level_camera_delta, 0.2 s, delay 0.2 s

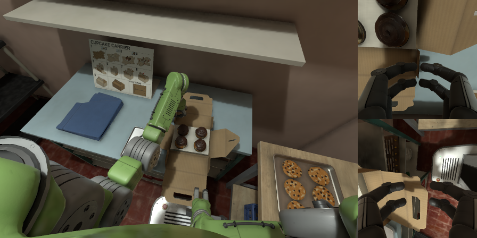R 84 738 46, 6 93 37, -14 37 -92, 45, tips 19 -31 131, 18 31 130, -18 31 130, -18 -31 131. L -17 678 473, -4 100 8, -99 -5 14, 4, tips 18 12 130, 18 -8 130, -18 -8 131, -18 11 131. Base. Head 8 57. Camera 756, 0 84 54, 100 0 0

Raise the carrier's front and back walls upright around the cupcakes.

R500500500500500500501t500500500i500500500m500500500r500500500 L452491551507489497536t500517501i500480500m500481500r500517500 B500500500
